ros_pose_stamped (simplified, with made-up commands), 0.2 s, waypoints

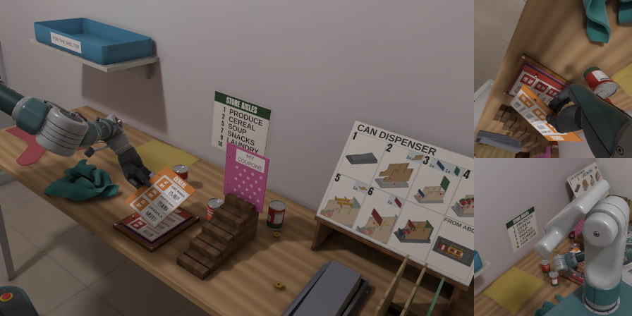R 506 -385 125, 22 -94 -25, 16 29 -94, 0, tips 15 40 124, 23 55 125, 6 52 125, -10 42 56, -22 41 51. Base. Camera -95 -1371 861, 63 62 -47, 74 -67 10
pose: {position: {x: 0.5055, y: -0.3846, z: 0.1248}, orientation: {x: -0.004, y: 0.792, z: -0.595, w: 0.138}}
gripper: {position: 0.0000}
thumb: {thumb_x: 0.0153, thumb_y: 0.0401, thumb_z: 0.1238}
index: {index_x: 0.0227, index_y: 0.0552, index_z: 0.1250}
middle: {middle_x: 0.0065, middle_y: 0.0521, middle_z: 0.1251}
ring: {ring_x: -0.0104, ring_y: 0.0424, ring_z: 0.0560}
little: {little_x: -0.0219, little_y: 0.0415, little_z: 0.0512}
base: {forward: 0.0000, left: 0.0000, turn_left: 0.000}

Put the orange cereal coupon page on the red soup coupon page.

pose: {position: {x: 0.4970, y: -0.3801, z: 0.1122}, orientation: {x: -0.081, y: 0.802, z: -0.589, w: 0.060}}
thumb: {thumb_x: 0.0172, thumb_y: 0.0609, thumb_z: 0.1148}
index: {index_x: 0.0217, index_y: 0.0460, index_z: 0.1215}
middle: {middle_x: 0.0055, middle_y: 0.0419, middle_z: 0.1197}
ring: {ring_x: -0.0102, ring_y: 0.0423, ring_z: 0.0561}
little: {little_x: -0.0212, little_y: 0.0407, little_z: 0.0518}
base: {forward: 0.0000, left: 0.0001, turn_left: 0.000}
